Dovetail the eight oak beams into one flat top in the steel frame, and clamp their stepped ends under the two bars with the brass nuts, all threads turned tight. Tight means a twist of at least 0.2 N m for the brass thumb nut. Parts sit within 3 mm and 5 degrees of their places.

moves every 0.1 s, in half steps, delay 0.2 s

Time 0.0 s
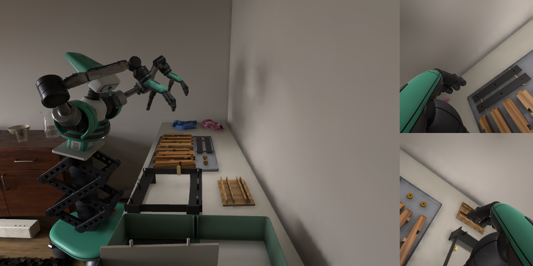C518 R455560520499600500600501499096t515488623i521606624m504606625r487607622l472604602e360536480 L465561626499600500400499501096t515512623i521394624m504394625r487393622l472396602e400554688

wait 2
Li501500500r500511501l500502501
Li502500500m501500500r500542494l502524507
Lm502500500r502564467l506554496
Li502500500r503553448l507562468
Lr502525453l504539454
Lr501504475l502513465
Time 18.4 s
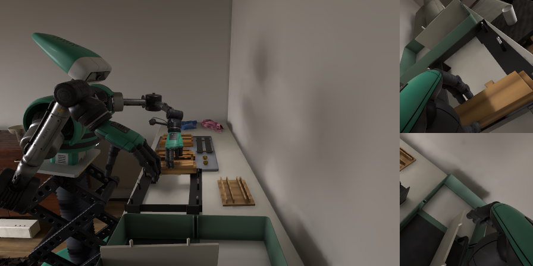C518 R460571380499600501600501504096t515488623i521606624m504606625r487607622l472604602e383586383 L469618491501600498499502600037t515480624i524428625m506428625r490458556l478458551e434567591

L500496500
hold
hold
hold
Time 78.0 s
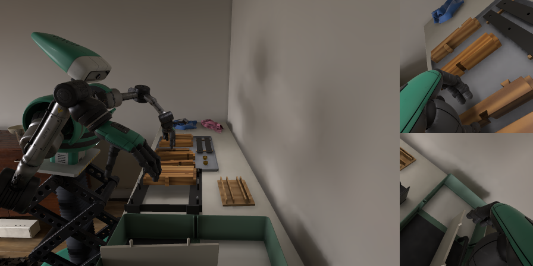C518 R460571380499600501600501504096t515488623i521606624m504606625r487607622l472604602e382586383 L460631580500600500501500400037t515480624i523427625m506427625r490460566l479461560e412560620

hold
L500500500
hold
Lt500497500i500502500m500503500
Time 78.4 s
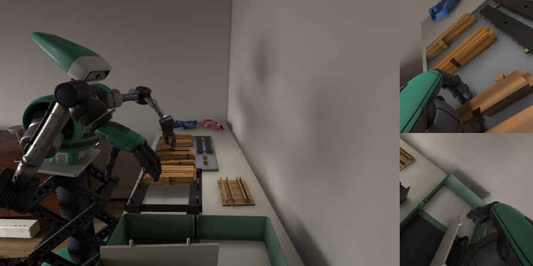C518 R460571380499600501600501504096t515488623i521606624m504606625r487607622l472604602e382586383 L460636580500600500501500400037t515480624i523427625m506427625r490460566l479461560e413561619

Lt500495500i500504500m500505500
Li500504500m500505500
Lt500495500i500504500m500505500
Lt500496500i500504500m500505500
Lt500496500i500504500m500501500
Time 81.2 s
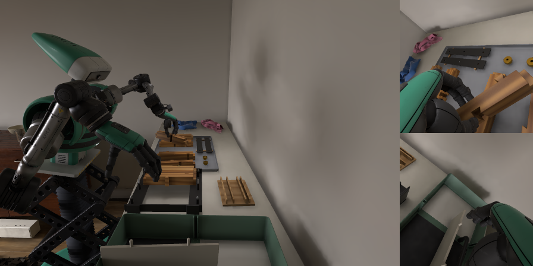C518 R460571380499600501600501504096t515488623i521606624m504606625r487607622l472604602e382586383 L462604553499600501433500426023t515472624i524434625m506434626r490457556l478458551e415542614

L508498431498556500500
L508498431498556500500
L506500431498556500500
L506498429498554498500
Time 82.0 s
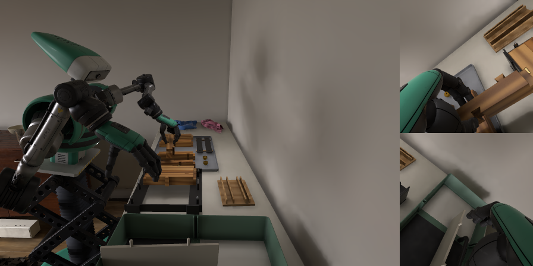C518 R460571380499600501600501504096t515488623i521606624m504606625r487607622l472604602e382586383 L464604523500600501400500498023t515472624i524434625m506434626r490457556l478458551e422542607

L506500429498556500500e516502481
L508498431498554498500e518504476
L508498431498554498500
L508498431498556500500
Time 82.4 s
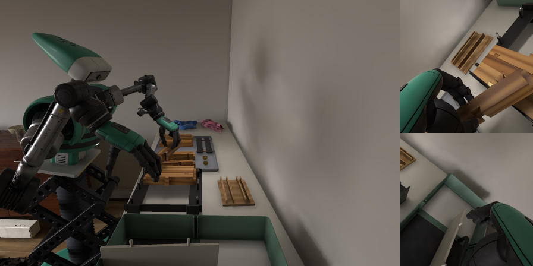C518 R460571380499600501600501504096t515488623i521606624m504606625r487607622l472604602e383586383 L466604508500600501408499539023t515472624i524434625m506434626r490457556l478458551e425543602

L508498431498556500500
L508500431498556500500i498510497
L508502429498556500500
L508506429498554500500e528522447
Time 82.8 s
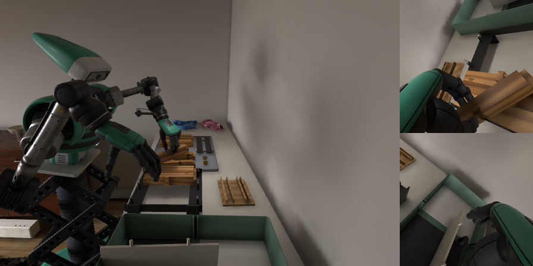C518 R460571380499600501600501504096t515488623i521606624m504606625r487607622l472604602e382586383 L467604494500600501431500572023t515472624i524434625m506434626r490457556l478458551e430545595

L508512431498554500500e527528443
L506516431498556500500e527538437
L506520433500554500500
L507518437498550500500
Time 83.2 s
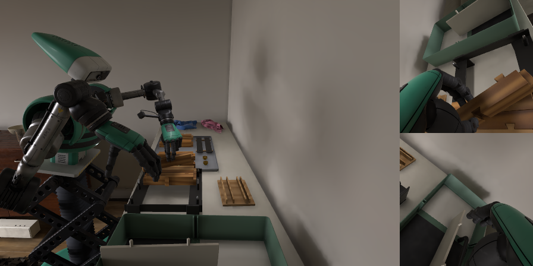C518 R460571380499600501600501504096t515488623i521606624m504606625r487607622l472604602e382586383 L468607477500600501470500596023t515472624i523434625m506435626r490457556l478458551e437552581

L505518445498544500500
L503512468498526500500
hold
hold
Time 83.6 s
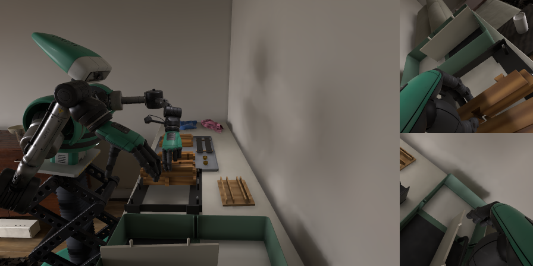C518 R460571380499600501600501504096t515488623i521606624m504606625r487607622l472604602e382586383 L469610466499600500499500600023t515472624i523434625m506435626r490457556l478458551e440559570

hold
hold
hold
L502502500498502500500
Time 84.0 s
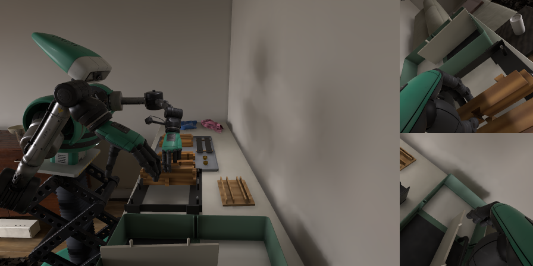C518 R460571380499600501600501504096t515488623i521606624m504606625r487607622l472604602e382586383 L469610466500600499500501600023t515472624i523434625m506435626r490457556l478458551e440560568

L504506502496504502500
L502508502498504502500
L500510502
L500510500
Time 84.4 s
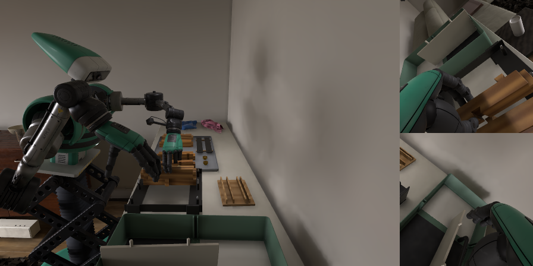C518 R460571380499600501600501504096t515488623i521606624m504606625r487607622l472604602e382586383 L470611466499600498502502600023t515472624i523434625m506435626r490457556l478458551e440562568

L500510500
L500510500
L498510502
L498510502
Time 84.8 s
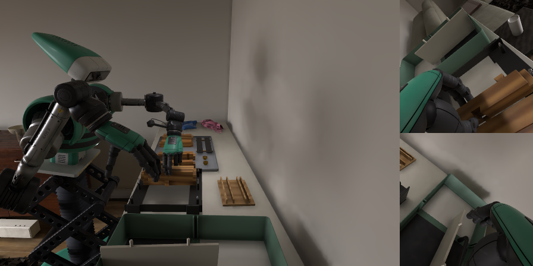C518 R460571380499600501600501504096t515488623i521606624m504606625r487607622l472604602e382586383 L470614466499600498502502600023t515472624i523434625m506435626r490457556l478458551e440563568

L498508502
L498508500
L498508500
L498510500500500498500
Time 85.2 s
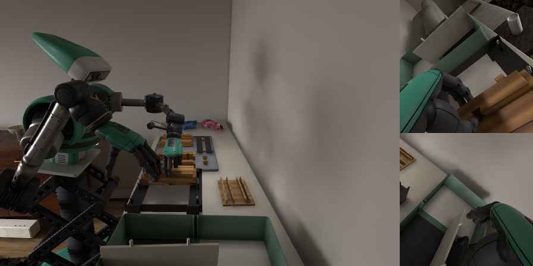C518 R460571380499600501600501504096t515488623i521606624m504606625r487607622l472604602e382586383 L469616466499600498502502600023t515472624i523434625m506435626r490457556l478458551e440564568

L498510502
L498510502e500498502
L498508500
hold
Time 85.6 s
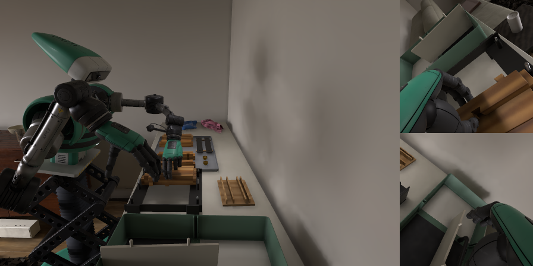C518 R460571380499600501600501504096t515488623i521606624m504606625r487607622l472604602e382586383 L469619466499600498502502600023t515472624i523434625m506435626r490457556l478458551e440565568

hold
L500502500t501482495i499509497m500510496
Lt500492498i500504499m500505498
Lt500501500i500499500m500499500
Li500499500
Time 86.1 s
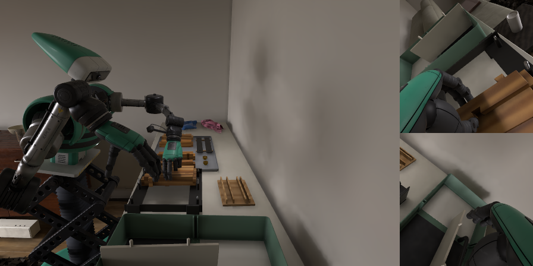C518 R460571380499600501600501504096t515488623i521606624m504606625r487607622l472604602e382586383 L469619466499600498502502600023t515472624i523434625m506435626r490457556l478458551e440565568

Lt500502500i500498500m500498500
Lt500503500i500498500m500498500
Lt500505500i500497500m500497500
Li500498500m500497500
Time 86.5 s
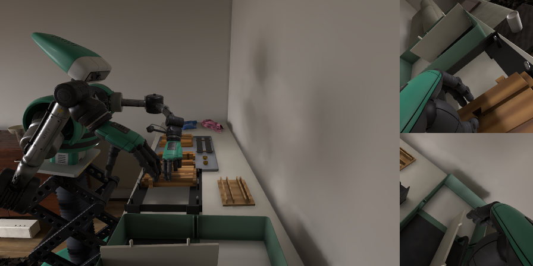C518 R460571380499600501600501504096t515488623i521606624m504606625r487607622l472604602e382586383 L469619466499600498502502600026t515473624i523432625m506432626r490457556l478458551e440565568

Lt500506501
hold
Lt500505501
hold
Lt500505500
hold
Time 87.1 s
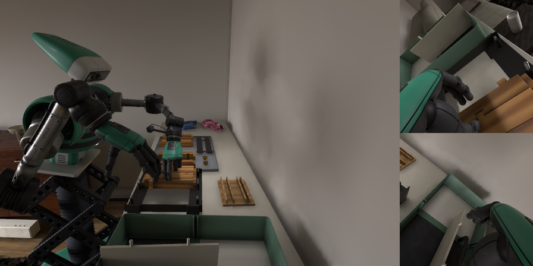C518 R460571380499600501600501504096t515488623i521606624m504606625r487607622l472604602e382586383 L469619466499600498502502600032t515477624i523430625m506429626r490457556l478458551e440565568

hold
L499476506500494500500t500504500i500498500m500498500r500501501l500500501
L497456516500486500500t500510500i500493500m500493499r500502504l500501504
L497458538500464500500t500507500i500492500m500492499r500501503l500501503
L497476560500444500500t500503500r500502506l501502505e484444572
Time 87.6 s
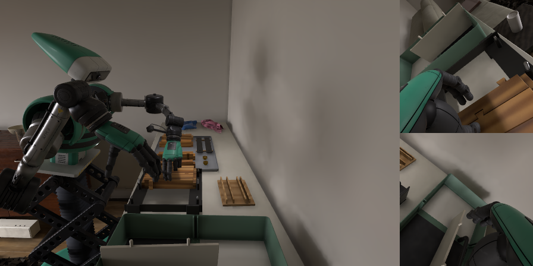C518 R460571380499600501600501504096t515488623i521606624m504606625r487607622l472604602e382586383 L469618467499600499501501600036t515481624i523429625m506429626r490457556l478458551e440564569

L496486573500434500500r500501504l500501503e476440576
L496490573500434500500r500500504l500500503e474448567
L496494571500432500500t500499500r500500503l500500502e473456557
L496496571500432502500
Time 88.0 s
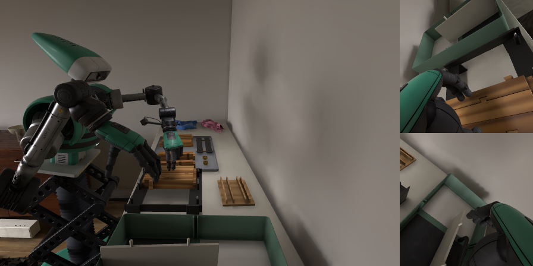C518 R460571380499600501600501504096t515488623i521606624m504606625r487607622l472604602e383586383 L469612478500600499466501594050t515486624i523422625m506421625r490459562l478460556e437554582

L496498573500432502500r500500502l501500501
L496500575500432502500r500500502l501500501
L496500573500432500500
L496500573502432502500r500501501e486488521
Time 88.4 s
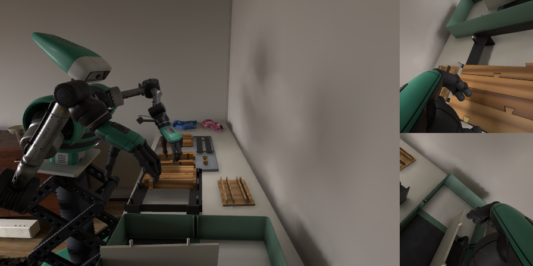C518 R460571380499600501600501504096t515488623i521606624m504606625r487607622l472604602e382586383 L468611493501600499426502567049t515485624i523422625m506421625r490459565l478460558e432547593

L496500573502432502500l500501501e489488513
L496500573502432502500e491490511
L496502573502432502500e495496506
L498500572502432502500e496494502
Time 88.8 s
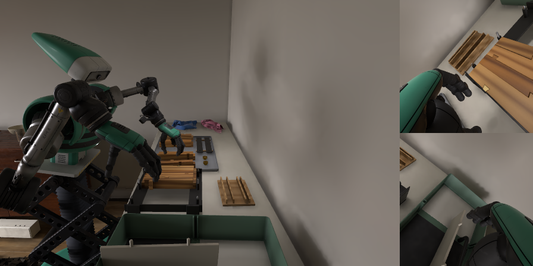C518 R460571380499600501600501504096t515488623i521606624m504606625r487607622l472604602e382586383 L468611509501600498403502524049t515485624i523422625m506421625r490460566l479461559e428545599

L498500572502430502500e498498502
L496500575502430502500e496496504
L496502575502432504500
L496500573500432504500
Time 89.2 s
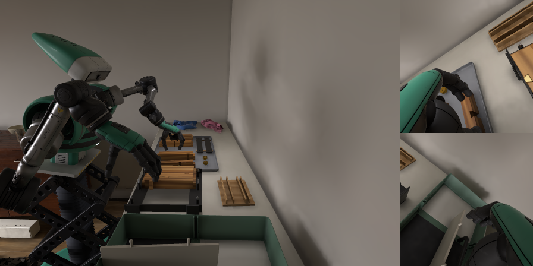C518 R460571380499600501600501504096t515488623i521606624m504606625r487607622l472604602e382586383 L468611524502600499403501475049t515485624i523422625m506421625r490460566l479461560e427545601

L496504573500432504500
L496508575502432502500
L496520573502432504500e497500506
L496534573500430504500e496496504
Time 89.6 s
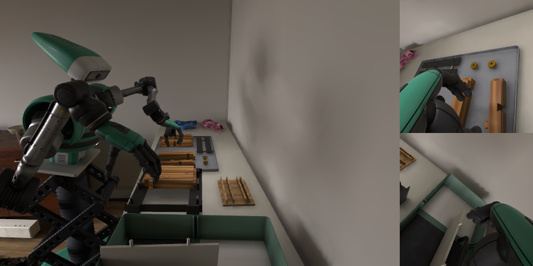C518 R460571380499600501600501504096t515488623i521606624m504606625r487607622l472604602e382586383 L467611541501600499431500428049t515485624i523422625m506421625r490460566l479461560e425547604

L496548573500430502500e497510508
L496556573500434502500e499526508
L498558564500442502500
L498548552500452502500
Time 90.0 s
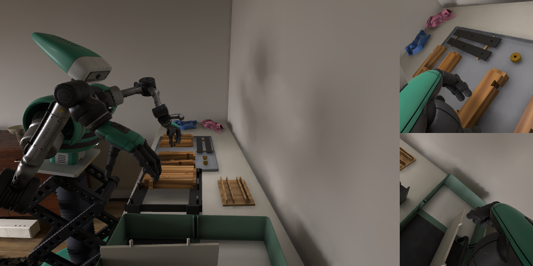C518 R460571380499600501600501504096t515488623i521606624m504606625r487607622l472604602e382586383 L467618555501600499469500405049t515485624i523422625m506421625r490460566l479461560e424547606

L498526528500472502500
L499508508
hold
hold
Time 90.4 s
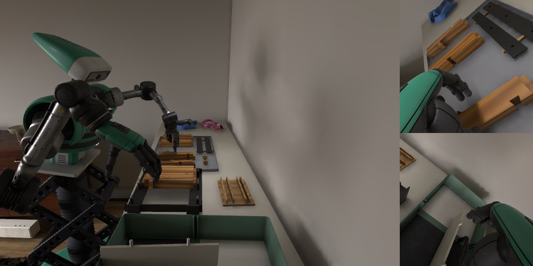C518 R460571380499600501600501504096t515488623i521606624m504606625r487607622l472604602e383586383 L466627566499600499503499400049t515485624i523422625m506421625r490460566l479461560e424553608

L500516500
L500534502
L500540502
L500534500
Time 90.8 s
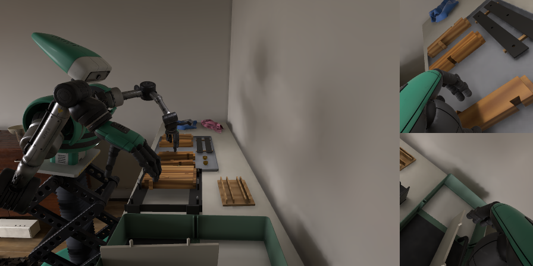C518 R460571380499600501600501504096t515488623i521606624m504606625r487607622l472604602e382586383 L466629566499600499502499400049t515485624i523422625m506421625r490460566l479461560e424553607

L500522500500500498500
hold
hold
hold
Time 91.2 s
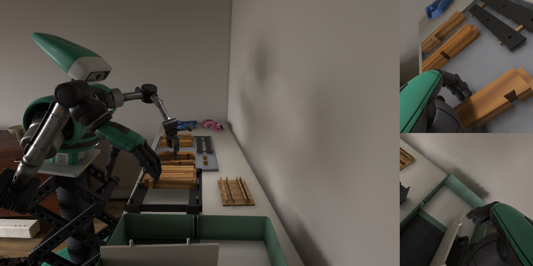C518 R460571380499600501600501504096t515488623i521606624m504606625r487607622l472604602e382586383 L466636566500600500502500400049t515485624i523422625m506421625r490460566l479461560e425557607

Lt500495500i500505500m500505500
hold
Lt500495500i500505500
Lt500496500i500505500m500504500
Li500505500m500504500
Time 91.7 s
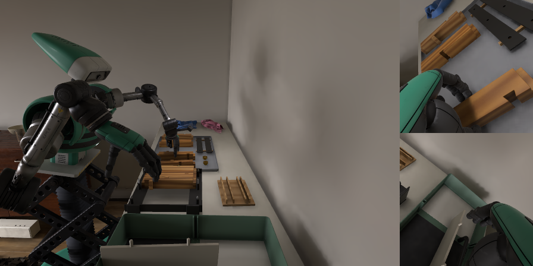C518 R460571380499600501600501504096t515488623i521606624m504606625r487607622l472604602e382586383 L466636566500600500502500400043t515482624i523425625m506424625r490460566l479461560e425557607

Lt500501500i500502500m500504500
Lt501500500m499500500
Lt501492499i500504499m500502499r500500499l500499499
Lt501483497i499508498m500505498r500500497l501500497
Lt501479495i499510497m500509497
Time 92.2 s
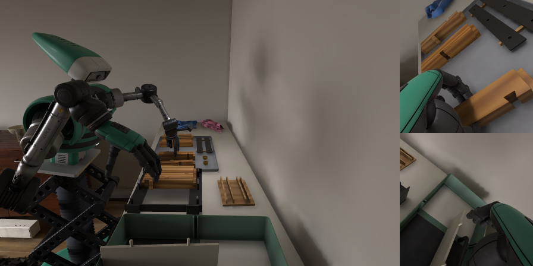C518 R460571380499600501600501504096t515488623i521606624m504606625r487607622l472604602e382586383 L466636566500600500502500400038t515481624i524429626m506428625r490460566l479461559e425557607

Li499510498r500500497l501500497
Lt502480496i499511498m500509498r500500497l501500497
Lr500500497
Lr500500497l500500498
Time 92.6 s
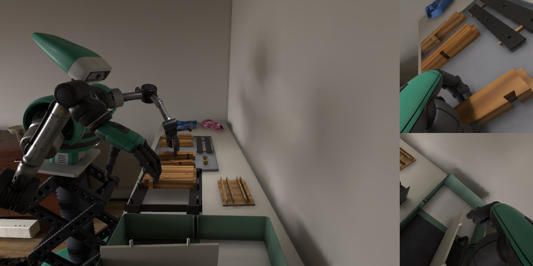C518 R460571380499600501600501504096t515488623i521606624m504606625r487607622l472604602e382586383 L466636566500600499502499400035t515479624i524429625m506429625r490460563l479461556e425557607

Lm499509497r500500497l500500498
L500484500
L498458500r500499497l500499498e496476500
L499426490500508500500
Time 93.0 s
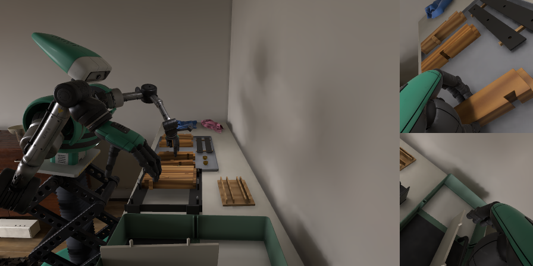C518 R460571380499600501600501504096t515488623i521606624m504606625r487607622l472604602e382586383 L466635566500600499502499400035t515479624i524429626m506429625r491460559l479461553e425557607

L500402474500522500500e492440497
L500400458502536500500e495434488
L501414444502546500500t501480495r499499499l500499499e501442484
L500434436500554502500e502462480
